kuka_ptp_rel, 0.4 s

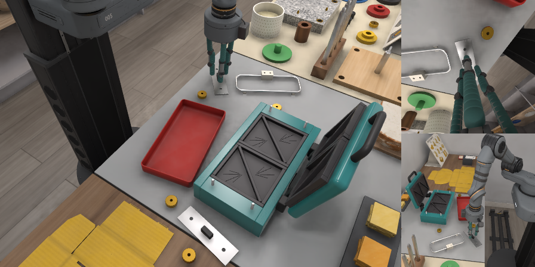R joints 37 -89 48 119 -4 15 71, 384 165 33, 0 0 -100, -37 -93 0, 33. Torso joints 803. Base. Camera 748 -508 647, -35 54 -77, 84 55 1

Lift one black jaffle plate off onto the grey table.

PTP_REL {A1 -2.10, A2 5.04, A3 -12.90, A4 1.64, A5 -2.73, A6 13.41, A7 -14.53}
